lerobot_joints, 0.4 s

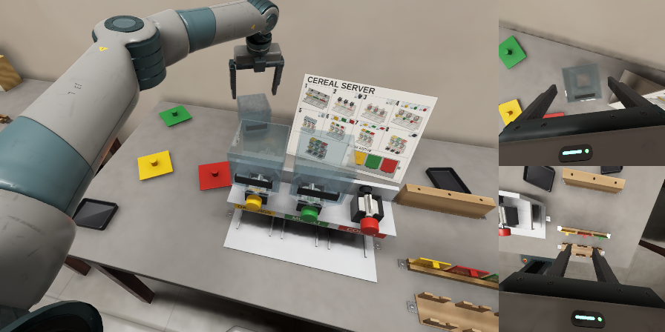R joints 89 77 -73 125 -81 103 48, 438 -427 257, 0 0 -100, 2 -100 0, 52. L joints 94 15 -98 50 -95 80 -120, 848 181 190, 22 10 -97, 41 -91 0, 128. Torso joints 654. Base. Camera 133 17 637, 64 16 -75, 24 -97 0
{"right_j1.pos": 88.6, "right_j2.pos": 77.4, "right_j3.pos": -72.6, "right_j4.pos": 125.4, "right_j5.pos": -81.0, "right_j6.pos": 103.1, "right_j7.pos": 48.1, "right_grip.pos": 41, "left_j1.pos": 94.0, "left_j2.pos": 15.3, "left_j3.pos": -97.5, "left_j4.pos": 50.4, "left_j5.pos": -95.3, "left_j6.pos": 80.3, "left_j7.pos": -119.6, "left_grip.pos": 100, "t1.pos": 654.4, "forward.pos": 0.0, "left.pos": 0.0, "turn_left.pos": 0.0}

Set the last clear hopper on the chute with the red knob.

{"right_j1.pos": 88.6, "right_j2.pos": 77.4, "right_j3.pos": -72.6, "right_j4.pos": 125.4, "right_j5.pos": -81.0, "right_j6.pos": 103.1, "right_j7.pos": 48.1, "right_grip.pos": 41, "left_j1.pos": 93.4, "left_j2.pos": 15.0, "left_j3.pos": -97.9, "left_j4.pos": 50.1, "left_j5.pos": -96.3, "left_j6.pos": 79.2, "left_j7.pos": -118.8, "left_grip.pos": 100, "t1.pos": 654.4, "forward.pos": 0.1, "left.pos": 0.1, "turn_left.pos": 0.0}
